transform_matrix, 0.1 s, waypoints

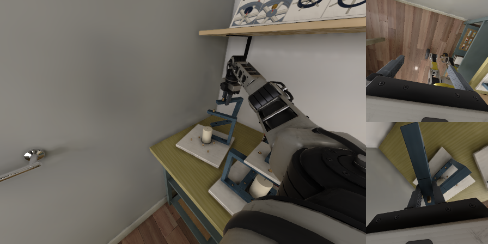R 451 -669 1075, 13 -7 -99, -91 39 -14, 26. L 305 263 1133, 0 0 -100, 0 -100 0, 110. Base. Head -40 33. Camera 108 -58 1362, 64 -54 -55, -65 -76 0
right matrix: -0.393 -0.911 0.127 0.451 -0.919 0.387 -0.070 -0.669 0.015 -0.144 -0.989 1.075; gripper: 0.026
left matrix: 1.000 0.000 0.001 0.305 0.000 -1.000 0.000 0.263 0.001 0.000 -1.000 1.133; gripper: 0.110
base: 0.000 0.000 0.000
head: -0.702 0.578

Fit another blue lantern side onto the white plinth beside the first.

right matrix: -0.170 -0.981 0.097 0.496 -0.985 0.167 -0.037 -0.613 0.020 -0.102 -0.995 1.074; gripper: 0.016
left matrix: 1.000 0.000 0.001 0.304 0.000 -1.000 0.000 0.264 0.001 0.000 -1.000 1.133
base: 0.000 0.000 0.001
head: -0.713 0.576
